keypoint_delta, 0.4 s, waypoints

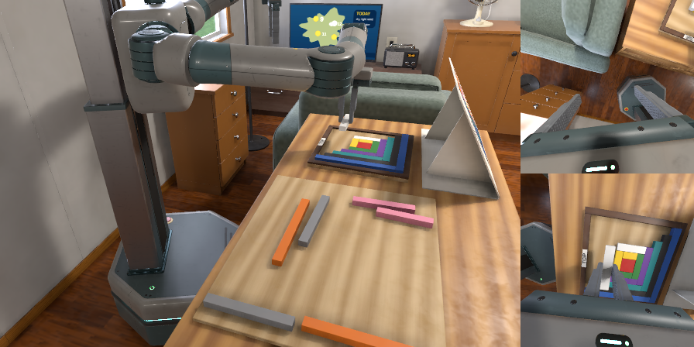R 265 486 1154, 0 100 -1, 93 0 -37, 21. L 45 303 1571, 0 100 0, 7 0 -100, 128. Base. Camera 595, -2 51 86, 100 3 0

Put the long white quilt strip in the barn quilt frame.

R499502507505499499496499503 L500500499500500501500499501 B500500500
